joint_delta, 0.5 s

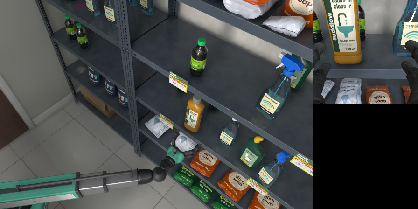R joints 85 101 129 90 -42 0, 287 -876 90, 73 -68 0, -68 -73 0, 120, tips 18 -68 147, 18 68 147, -18 68 146, -18 -68 146. Torso joints 645. Camera -386 -660 1275, 61 -4 -79, -6 -100 1

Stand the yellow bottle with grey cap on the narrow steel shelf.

R467482482501525499501t500500501i500500500m500500500r500500500
